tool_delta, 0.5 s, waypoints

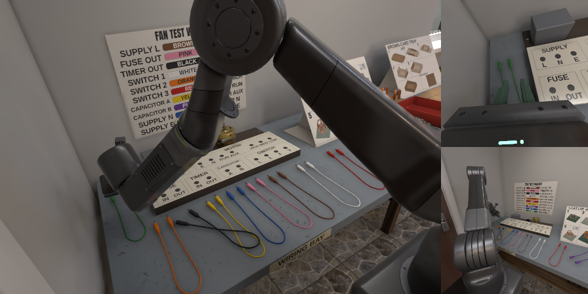R -301 429 549, -34 74 58, 90 8 42, 24. Base. Camera 1335, -4 49 87, 100 9 0

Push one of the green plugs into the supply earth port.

R518491541504505482500 B500500500
